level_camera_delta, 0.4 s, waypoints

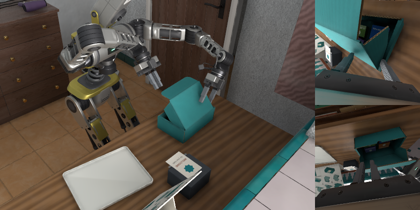R 24 745 1109, 49 74 -45, 67 1 74, 16. L 245 819 1103, -37 82 -44, 55 58 61, 78. Base. Camera 928, 2 61 79, 100 -3 0

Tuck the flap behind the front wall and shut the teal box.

R552465527524500526484 L500513501503501499501 B500500500
